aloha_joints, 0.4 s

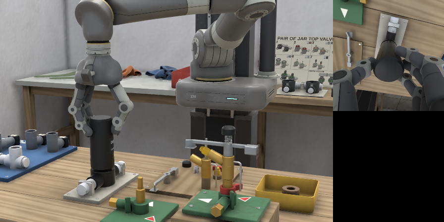R joints -38 65 -87 100 36 100 -7, 591 -134 162, 0 0 -100, 11 -99 0, 52, tips 0 -38 175, 30 22 178, 0 37 178, -30 21 178. Torso joints 776. Camera 1680 459 456, -91 -35 -21, -36 93 -1
[-0.665, 1.143, -1.517, 1.747, 0.622, 1.743, -0.121, 0.34, 0.000, -0.038, 0.175, 0.030, 0.022, 0.178, 0.000, 0.037, 0.178, -0.030, 0.021, 0.178, 0.776]

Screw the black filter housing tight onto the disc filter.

[-0.656, 1.326, -1.664, 1.742, 0.661, 1.985, 0.544, 0.25, 0.000, -0.014, 0.168, 0.030, 0.009, 0.174, 0.000, 0.023, 0.175, -0.030, 0.008, 0.173, 0.776]
